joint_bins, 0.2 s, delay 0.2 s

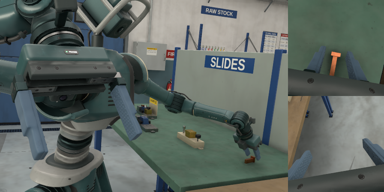R joints 73 125 -48 128 -93 72 44, 304 -535 350, 58 -35 -73, -55 -84 -3, 110. L joints 49 51 -53 76 -148 74 73, 581 482 33, 37 44 -82, 77 -64 0, 44. Torso joints 439. Base. Camera 451 -814 451, -29 94 -15, 95 31 7

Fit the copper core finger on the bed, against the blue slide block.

128 128 128 128 128 128 128 255 128 127 128 127 128 129 129 9 128 128 128 128
